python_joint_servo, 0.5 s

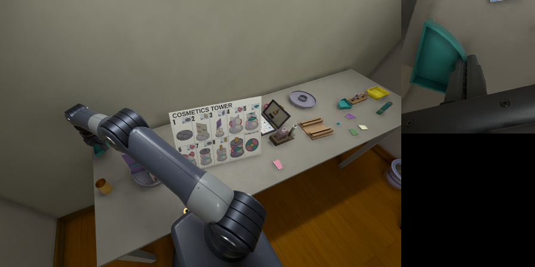R joints -34 76 29 0 75 78, 611 371 74, 0 0 -100, -69 -72 0, 2. Torso joints 521. Base. Camera 12 126 760, 57 -25 -78, -39 -92 0
arm.servo_j([-0.591, 1.321, 0.511, 0.002, 1.310, 1.357])
arm.gripper.move(0.002)
torso.move(0.521)
base.move(0.000, 0.000, 0.000)

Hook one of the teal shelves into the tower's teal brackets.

arm.servo_j([-0.533, 1.039, 0.793, 0.002, 1.308, 0.851])
arm.gripper.move(0.000)
